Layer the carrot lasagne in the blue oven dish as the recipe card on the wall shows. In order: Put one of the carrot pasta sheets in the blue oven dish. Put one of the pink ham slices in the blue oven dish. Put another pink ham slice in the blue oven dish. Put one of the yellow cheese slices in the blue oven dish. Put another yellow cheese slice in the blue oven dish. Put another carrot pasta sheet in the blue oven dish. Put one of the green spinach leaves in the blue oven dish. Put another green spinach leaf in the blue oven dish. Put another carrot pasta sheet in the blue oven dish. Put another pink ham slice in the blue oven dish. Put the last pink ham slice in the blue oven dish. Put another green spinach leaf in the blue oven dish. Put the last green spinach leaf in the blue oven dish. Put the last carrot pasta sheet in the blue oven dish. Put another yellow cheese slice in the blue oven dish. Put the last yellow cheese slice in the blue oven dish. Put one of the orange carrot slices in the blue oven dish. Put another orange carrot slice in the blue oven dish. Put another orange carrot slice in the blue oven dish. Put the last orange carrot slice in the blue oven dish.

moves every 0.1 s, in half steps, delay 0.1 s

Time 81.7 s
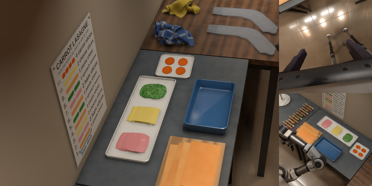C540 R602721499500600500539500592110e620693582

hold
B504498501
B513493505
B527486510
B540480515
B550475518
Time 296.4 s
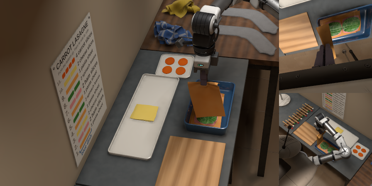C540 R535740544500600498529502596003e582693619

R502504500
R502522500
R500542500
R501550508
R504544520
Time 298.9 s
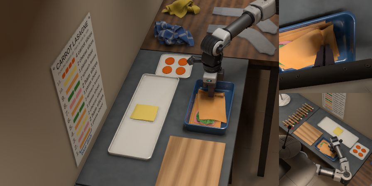C540 R547787582499600499529501596003e619719635

hold
hold
hold
hold
hold
hold
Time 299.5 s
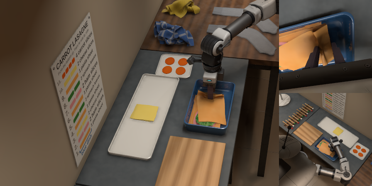C540 R547787583499600499529501596033e619719635

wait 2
R500480496498504500500e502500500
R498454496498510500508
R483442494500522500500
R469446494502532500500
R452466488500538500500
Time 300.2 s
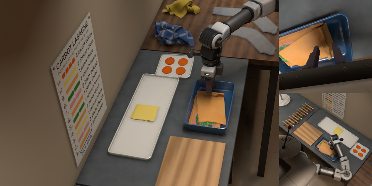C540 R545778582499600499539502592034e618717635

R442486485500540500500
R435496482500540500500
R435500482502540500500
R436500483500540502500
R436500484500538502500
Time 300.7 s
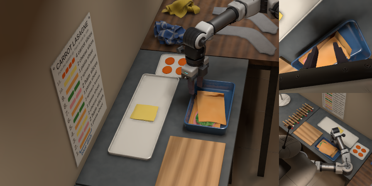C540 R528775578499600499571501570041e600714631

R436500483500538502500
R435500482502540500500
R436500484502540500500
R436500484500538502500
R436500484500538502500
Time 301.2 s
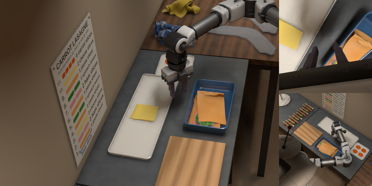C540 R512775574500600500590501545041e588714625

R435500482500540502500
R435500482502540502500
R436500484502538502500
R436500484500538500500
R436500484500540500500
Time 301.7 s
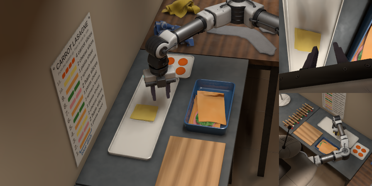C540 R496775570499600500599501511041e574714616

R436500484500540502500
R438500483502538502500
R440500483502536502500
R446500484500534502500
R467500490500522502500
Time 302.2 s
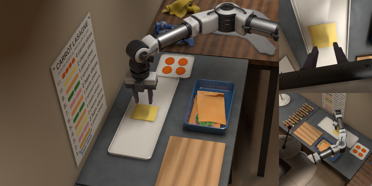C540 R479775566499600500597501477041e562714604

R488500497
hold
hold
R521498504500484500489
R543496509500470500500e529504537
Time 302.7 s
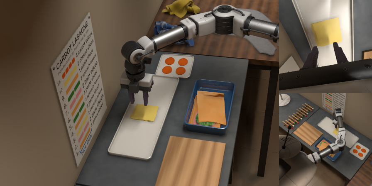C540 R476774566498600500596502471041e559714600

R556496515498462500500e542506549
R558496515498462500500e540504546
R558496515500462498500
R560498513500460498500
R558496515500460498500
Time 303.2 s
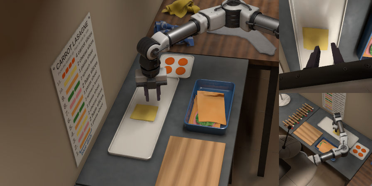C540 R491774569498600500600502504030e569715611

R558498515498462498500
R558498515498462498500
R558498513500460500500
R558498513500460500500
R560500513500462498500
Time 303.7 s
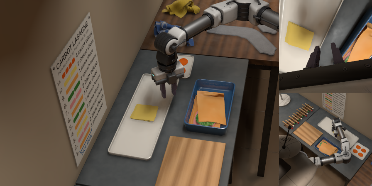C540 R506773572498600500592502539030e581714621

R560500515498462498500
R558500515498462498500
R558500515500462500500
R558502513500462500500e549504522
R558502513500460498500e549508520
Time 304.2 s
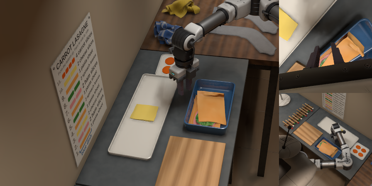C540 R523773576498600499571502570030e596714629

R558502515500460498500
R560502515500462498500
R560504515500462500500
R558502515498462500500
R558502515498462498500
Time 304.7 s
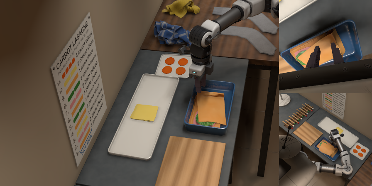C540 R539774579499600498543502590030e611715634

R558502513500462498500
R552502512500466500500
R533502506500478500500
hold
hold
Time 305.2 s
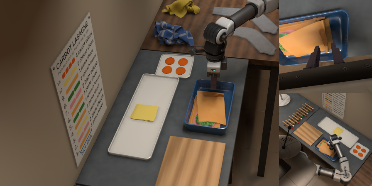C540 R549775581499600498520502598030e621714635

hold
hold
hold
R498500502
hold
hold
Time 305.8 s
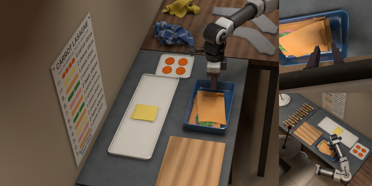C540 R549775581499600498520502598030e621714635

hold
R494518501
R488534501500502500500
R488544499500504500500
R492544501500504500500
R496536500500504500500
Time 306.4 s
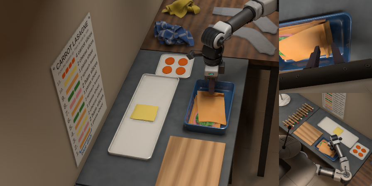C540 R547780582500600498522502598030e619717635

R500526500e500522498
R500512500e500516498
Re498504498
R500500500
R500500500500500500470
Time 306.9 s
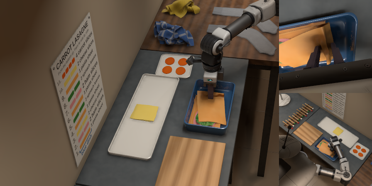C540 R546786582499600498524502597030e619721635

hold
R500500500
hold
hold
hold
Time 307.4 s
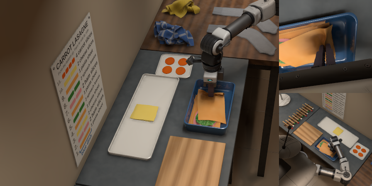C540 R546786582500600498524502597005e619721635

hold
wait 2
R499478492
R496456482
R491440473
R488438465
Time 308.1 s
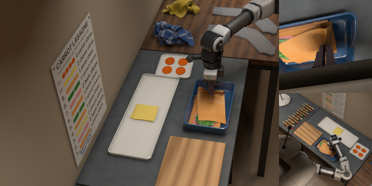C540 R546780579500600498524502597005e618718635

R487436459
R486438453
R486440451
R486442449
R484446448
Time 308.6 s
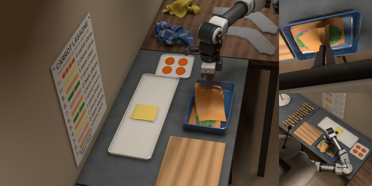C540 R543764568500600498524502597005e607710633

R483448444
R483450442
R483454440
R483460440
R483466442
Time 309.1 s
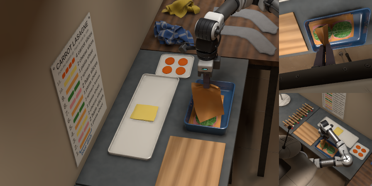C540 R538752554500600498524502597005e593702627

R487466455
R491464473
R497462488
R499464494
R500476498
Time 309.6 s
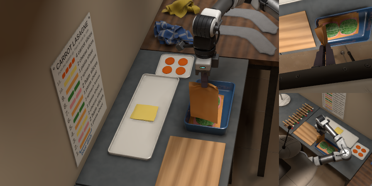C540 R536742545500600498524502597005e584696621

hold
hold
hold
R500500500
hold
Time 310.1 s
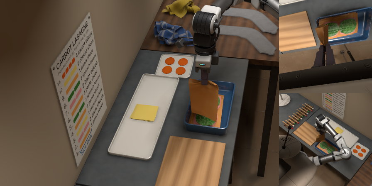C540 R536740545500600498524502597005e584695620

hold
hold
hold
hold
hold
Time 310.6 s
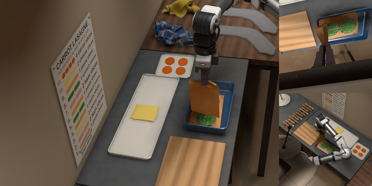C540 R536740545500600498524502597005e584695620

hold
hold
hold
hold
hold
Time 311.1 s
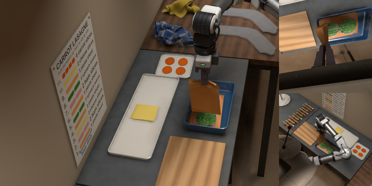C540 R536740545500600498524502597005e584695620

hold
hold
hold
hold
hold
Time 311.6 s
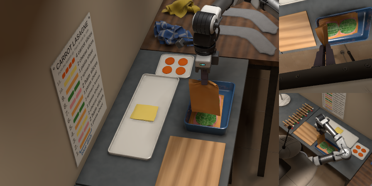C540 R536740545500600498524502597005e584695620

hold
hold
hold
hold
hold
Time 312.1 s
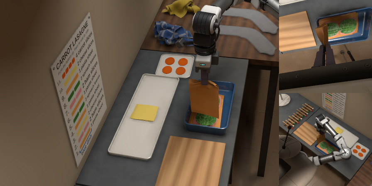C540 R536740545500600498524502597005e584695620

hold
hold
hold
hold
hold
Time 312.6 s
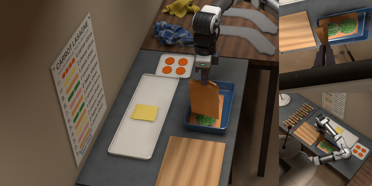C540 R536740545500600498524502597005e584695620

hold
hold
hold
hold
hold
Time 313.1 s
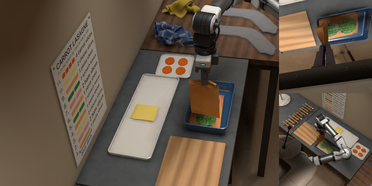C540 R536740545500600498524502597005e584695620

hold
hold
hold
hold
hold
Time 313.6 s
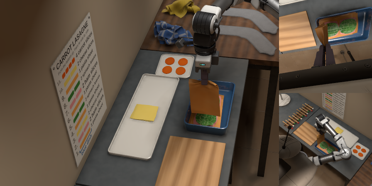C540 R536740545500600498524502597005e584695620

hold
hold
hold
hold
hold
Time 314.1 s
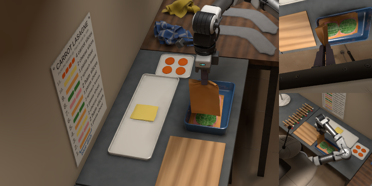C540 R536740545500600498524502597005e584695620

hold
hold
hold
hold
hold
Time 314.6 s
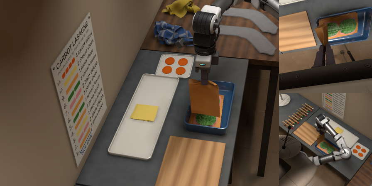C540 R536740545500600498524502597005e584695620

hold
hold
hold
hold
hold
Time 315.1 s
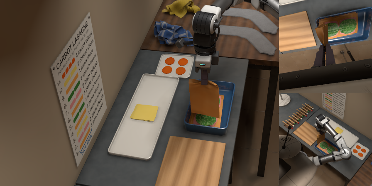C540 R536740545500600498524502597005e584695620

hold
hold
R498520496498496502500
R495540493496490502500
R498548496496488500500
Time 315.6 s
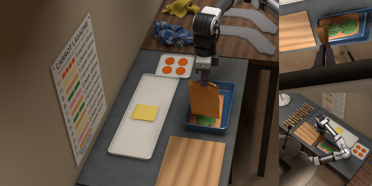C540 R535743545499600497522503598005e584695621

R501542508498488500500
R509536527
R516530546
R519532562e554530532
R520536568e563536535
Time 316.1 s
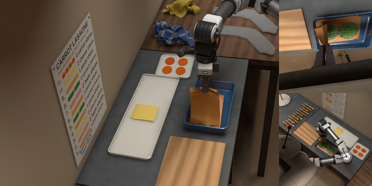C540 R537753551499600496516504599005e588703625

R522542568e566536532
R522546566500502498500e566532528
R520552564502504498500e561530523
R519556560502506500500
R519560556500506500500
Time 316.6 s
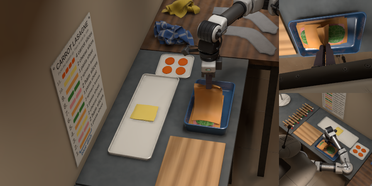C540 R543765568500600496517504598005e605711632

R516556552500506500500
R513556541500508500500
R509550527502508500500
R503542512
R500534502
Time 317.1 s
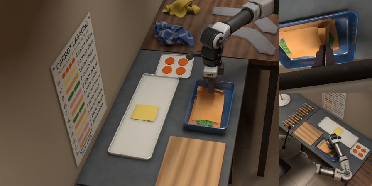C540 R546779578499600496524504597005e617719635

R497528492
R497524490
R499526494
R500526502
hold
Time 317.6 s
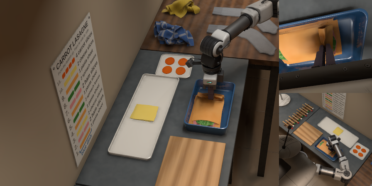C540 R546786577499600496524504597005e616722634

R500506502
hold
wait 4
R502504502
R503504506500500500515
R503504508
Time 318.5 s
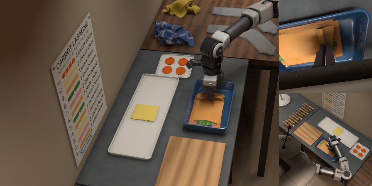C540 R546787577499600496524504597005e616723634

R503504510500500500531
R503504512
R503504512
R501502506
hold
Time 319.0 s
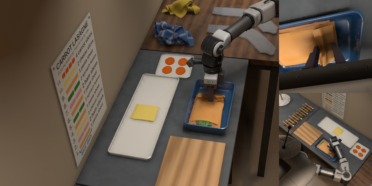C540 R546787580499600496524504597035e619723635

hold
hold
R500492500500502500500
R500484496498504500500
R498486486
R497496476
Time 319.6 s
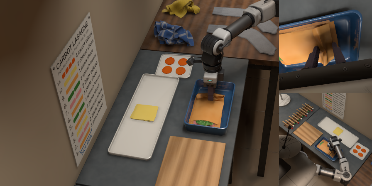C540 R546785579499600495525505597036e619722635

R498510480
R499520490
R502516498
hold
hold
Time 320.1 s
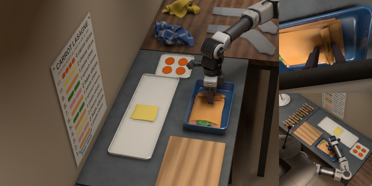C540 R546787576499600495525505597036e616723634

R500504500
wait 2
R500506500500500500510
hold
R500506498500500500520
R500506496
R500504496500500498510e496508498
R500504496
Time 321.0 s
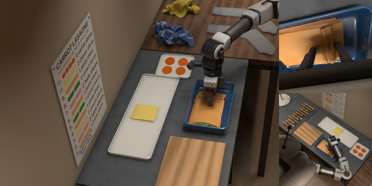C540 R546787576498600496525505597062e616723634

R500504496498500500500
hold
hold
hold
R500500498
R498476498500504500500
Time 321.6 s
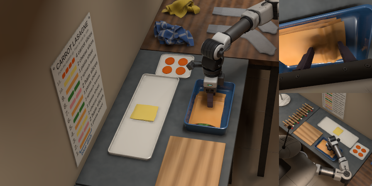C540 R546787575499600495525505597065e616724634

R496452498500512500490
R486440498500524500490
R471448495500534500476
R453466494500538500500
R441486491500540500500
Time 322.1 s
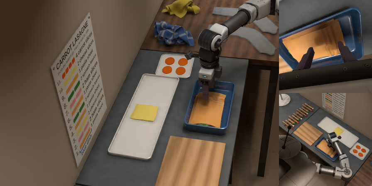C540 R542776575498600496543505590061e613719634

R436496489502540500500
R436498489502540500500
R436500489500540500500
R436500489500540500500e447508478
R436500489502540500500
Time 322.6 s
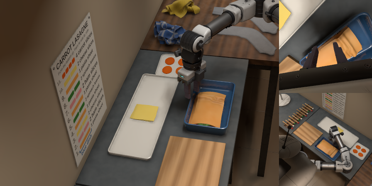C540 R525775572498600496572504569041e598718630

R436500489502540500500
R437500491502540500500
R437500491500540500500
R436500489500540502500
R436500489502540502500
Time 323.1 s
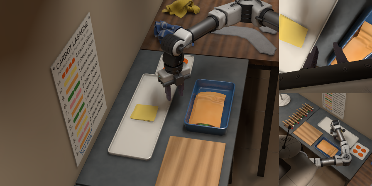C540 R509775570498600498592503539041e584718623

R436500489502540500500
R436500489502540500500
R436500489500540502500
R437498491502538502500
R437500491502538500500
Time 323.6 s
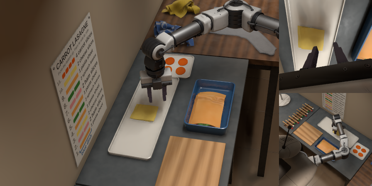C540 R490775568498600499600502501041e569717612

R436500489502540500500
R440500489500538500500
R446500490500534502500
R465500494502522502500
hold
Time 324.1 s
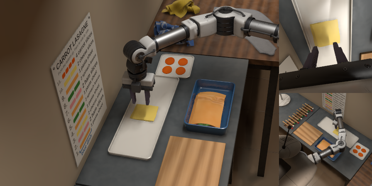C540 R477775566498600500596502472041e560716602

hold
hold
R509524509
R516550518500498500500
R518566518498496500500
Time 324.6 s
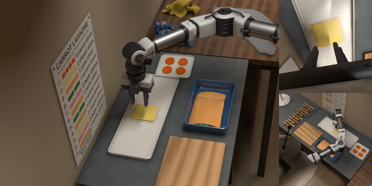C540 R477777567498600501596502471041e559717601

R511566511
R507554505500498500500
R502538502
R500518500
R500510500
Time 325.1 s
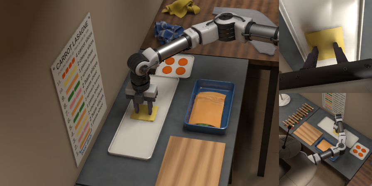C540 R479790569498600500596502473041e562724603

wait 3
R500508500500500500490
R500508500500500500490
R500508500500500500490
hold
hold
R500508500502500500490
R500508500502500500490
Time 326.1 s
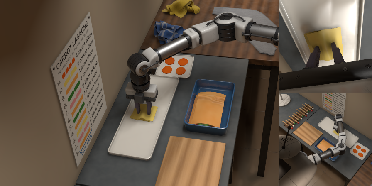C540 R479790569498600500596502473025e562724603

R500508500500500500490
R498508500500500500490
R498508500500500500490
hold
R500508500500500500493
